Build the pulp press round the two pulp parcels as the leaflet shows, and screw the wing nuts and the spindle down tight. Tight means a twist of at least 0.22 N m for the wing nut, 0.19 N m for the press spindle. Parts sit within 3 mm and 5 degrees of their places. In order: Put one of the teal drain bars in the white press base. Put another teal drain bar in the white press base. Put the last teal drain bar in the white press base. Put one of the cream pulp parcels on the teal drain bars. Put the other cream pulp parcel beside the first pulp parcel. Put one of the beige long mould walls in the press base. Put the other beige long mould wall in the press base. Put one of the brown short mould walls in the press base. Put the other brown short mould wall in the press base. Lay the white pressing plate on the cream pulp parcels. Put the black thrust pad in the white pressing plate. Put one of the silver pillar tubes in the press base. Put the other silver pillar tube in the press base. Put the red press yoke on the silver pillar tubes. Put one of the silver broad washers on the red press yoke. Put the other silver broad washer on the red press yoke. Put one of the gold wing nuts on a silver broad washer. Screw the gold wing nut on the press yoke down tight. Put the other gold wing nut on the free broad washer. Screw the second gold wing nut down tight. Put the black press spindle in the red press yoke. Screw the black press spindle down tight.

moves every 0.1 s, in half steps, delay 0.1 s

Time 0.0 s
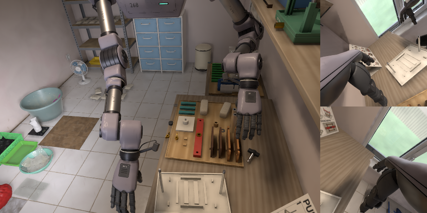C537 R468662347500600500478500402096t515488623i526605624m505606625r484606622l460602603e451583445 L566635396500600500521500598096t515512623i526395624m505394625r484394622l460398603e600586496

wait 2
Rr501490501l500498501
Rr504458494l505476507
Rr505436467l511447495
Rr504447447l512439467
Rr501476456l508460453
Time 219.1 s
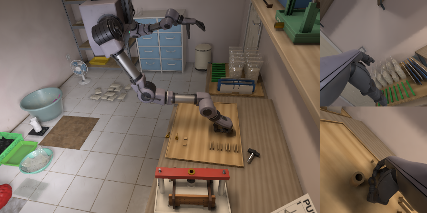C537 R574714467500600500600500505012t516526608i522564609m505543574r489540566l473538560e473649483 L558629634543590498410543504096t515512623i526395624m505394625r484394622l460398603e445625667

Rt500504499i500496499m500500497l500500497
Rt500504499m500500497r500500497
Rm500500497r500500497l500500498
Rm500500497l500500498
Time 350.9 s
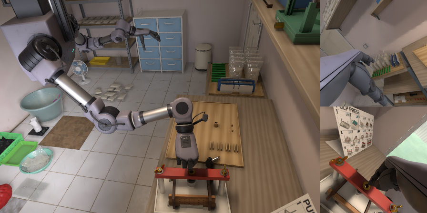C537 R519663375500600501501501400000t510549622i520543623m505543574r489541566l473538560e440634414 L478629599542591506410543488096t515512623i526395624m505394625r484394622l460398603e361625612

R500500500
hold
hold
hold
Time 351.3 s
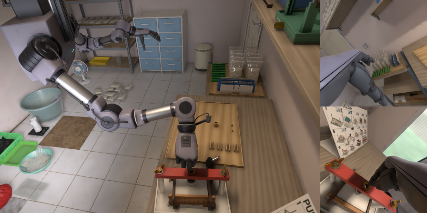C537 R519663375501600501493501400000t510549622i520543623m505543574r489541566l473538560e442632415 L478629599542590506410543488096t515512623i526395624m505394625r484394622l460398603e361625612

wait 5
R500500500500528500500
R500500500500554500500
R504498501500560500500
R502500500500556502500
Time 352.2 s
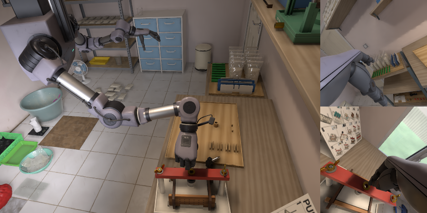C537 R519663375501600501474501404000t510549622i520543623m505543574r489541566l473538560e446628417 L478629600542590506410543488096t515512623i526395624m505394625r484394622l460398603e361625612

R498500500500550502500
R500498500500538500500
R500498500500522500500
R500500500500508500500
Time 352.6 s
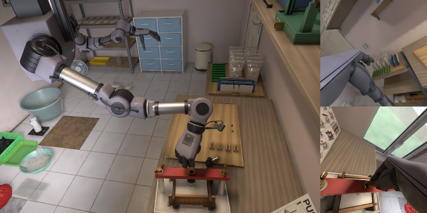C537 R519663375501600501441501419000t510549622i520543623m505543574r489541566l473538560e455617419 L478629599542590506410543488096t515512623i526395624m505394625r484394622l460398603e361625612

hold
hold
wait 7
Rt504490503i501512504
Rt503479503i502522505
